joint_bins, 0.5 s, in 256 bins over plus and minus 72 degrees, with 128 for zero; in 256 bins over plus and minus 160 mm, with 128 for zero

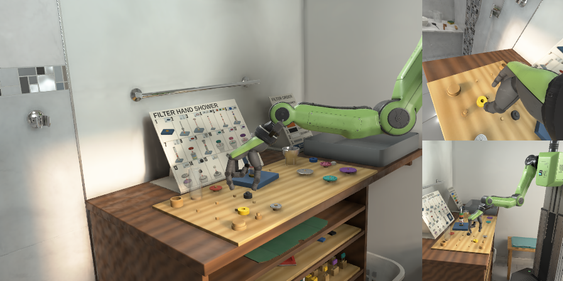R joints 25 -8 75 -62 8, 630 -62 87, 1 21 -98, 100 -6 0, 29, tips 15 17 124, 15 77 125, 6 44 74, -10 40 66. Torso joints 804. Base. Camera 513 915 427, 19 -96 -21, -98 -19 -6

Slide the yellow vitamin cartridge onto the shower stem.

128 128 121 134 127 76 128 128 128 128 128 128 128 128 128 128 128 128 128 128 128 128
